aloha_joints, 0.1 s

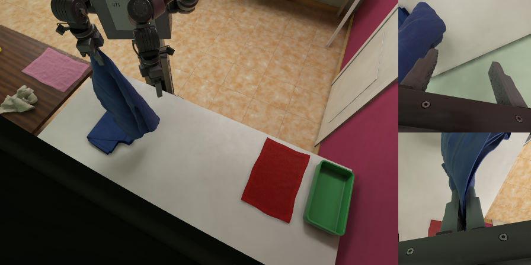R joints 143 1 -121 77 -70 59 71, 518 -53 641, 0 7 -100, -100 -3 0, 6. L joints 136 10 -126 83 -65 38 95, 597 151 571, 17 0 -98, 89 42 16, 70. Torso joints 913. Base. Camera 1158 307 1272, -45 2 -89, 2 100 1
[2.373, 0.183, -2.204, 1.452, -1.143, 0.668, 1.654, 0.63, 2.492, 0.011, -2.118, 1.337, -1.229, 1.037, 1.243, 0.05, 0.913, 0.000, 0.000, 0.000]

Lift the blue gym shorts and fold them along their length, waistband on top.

[2.382, 0.221, -2.216, 1.471, -1.110, 0.678, 1.621, 0.63, 2.535, -0.063, -2.212, 1.312, -1.210, 1.099, 1.070, 0.05, 0.914, 0.000, 0.000, 0.000]
